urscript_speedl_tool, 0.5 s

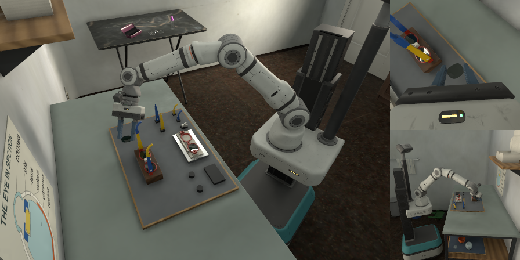R -259 675 714, -12 80 -59, -98 0 20, 41. Base. Camera 741, 0 67 74, 100 0 0

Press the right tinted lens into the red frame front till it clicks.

speedl(in_tool([0.017, -0.090, -0.077, -0.43, 0.00, 0.59]), a=5)
rq_move(167)
set_base([0.000, 0.000, 0.000])
